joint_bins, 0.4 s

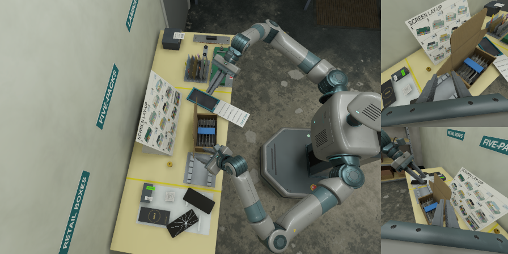R joints 95 45 -60 100 -85 67 6, 696 -127 302, 51 66 -56, 79 -61 0, 6. L joints 93 42 -66 103 -102 79 24, 723 163 200, 57 -34 -75, -57 -82 -6, 45. Torso joints 502. Base. Camera 673 433 1360, 9 -33 -94, -99 -7 -7

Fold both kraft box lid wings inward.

135 88 121 85 117 126 121 16 127 118 134 75 168 137 36 91 128 128 128 128
